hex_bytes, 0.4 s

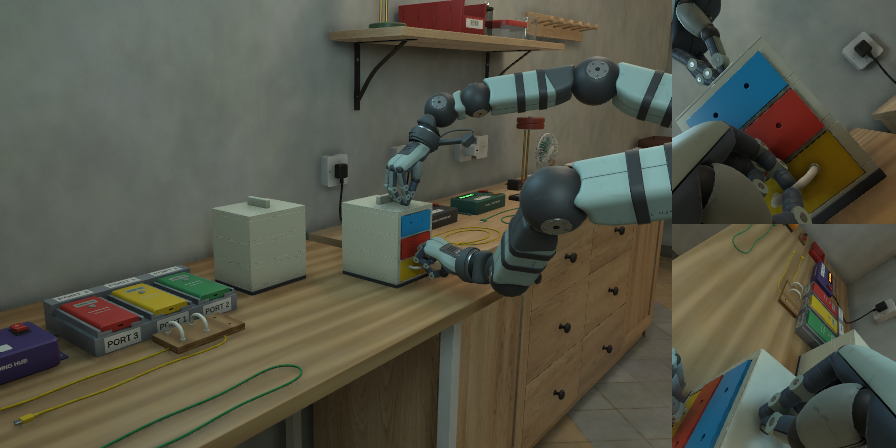R 139 232 1206, -1 100 1, -84 0 -55, 0, tips 11 36 104, 17 40 105, 3 41 105, -10 42 102. L 172 364 1179, -46 65 61, 55 74 -39, 0, tips 15 -31 90, 16 -43 92, 5 -38 54, -9 -36 48. Base. Camera 399, 0 23 97, 100 0 0

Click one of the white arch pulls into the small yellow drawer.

800800800800800800FFF8008008008008008008008008008008008007F97D182B800800800FE48008008008008008008008008008008017F3800800800
